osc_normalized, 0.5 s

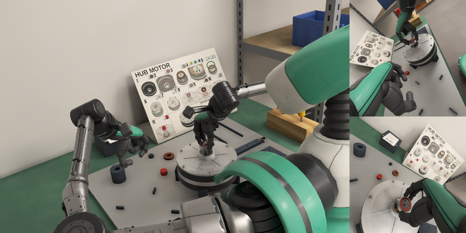R 474 1 155, 0 0 -100, 98 -19 0, 34, tips 16 22 124, 24 71 125, 7 70 125, -10 43 56, -22 42 51. L 485 236 191, -1 0 -100, -31 95 0, 16, tips 17 -25 106, 17 -69 108, 6 -44 74, -10 -40 66, -21 -39 60. Base. Camera -269 554 742, 76 -46 -46, -56 -83 -9

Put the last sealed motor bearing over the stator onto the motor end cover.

[0.005, 0.000, -0.077, 0.000, 0.000, 0.000, 0.60, 0.000, 0.000, 0.000, 0.000, 0.000, 0.000, 0.000, 0.000, 0.000, 0.000, 0.000, 0.000, 0.000, 0.000, 0.000, 0.000, 0.000, 0.000, 0.000, 0.000, 0.000, 0.67, 0.000, 0.000, 0.000, 0.000, 0.000, 0.000, 0.000, 0.000, 0.000, 0.000, 0.000, 0.000, 0.000, 0.000, 0.000, 0.000, 0.000, 0.000]
